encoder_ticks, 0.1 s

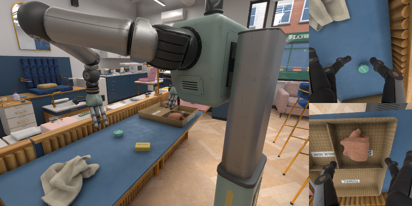R joints 105 59 -118 123 -73 -1 48, 426 -290 122, 1 1 -100, -25 97 1, 123, tips 0 -71 145, 23 103 129, 0 69 147, -23 102 129. L joints 109 47 -121 108 -71 6 -41, 505 278 142, 1 2 -100, 99 -16 0, 46, tips 0 33 145, 23 -102 129, 0 -31 146, -23 -101 131. Torso joints 819. Base. Camera -222 574 437, 68 -68 -27, -71 -71 0
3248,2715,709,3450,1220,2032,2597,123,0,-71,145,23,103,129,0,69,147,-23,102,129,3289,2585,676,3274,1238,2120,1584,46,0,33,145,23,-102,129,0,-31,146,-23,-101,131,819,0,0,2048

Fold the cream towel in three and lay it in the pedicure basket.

3250,2617,744,3417,1208,2069,2586,105,0,-60,145,23,102,129,0,59,147,-23,102,129,3283,2579,677,3269,1242,2118,1586,40,0,29,144,23,-102,129,0,-25,145,-23,-102,130,819,0,0,2048
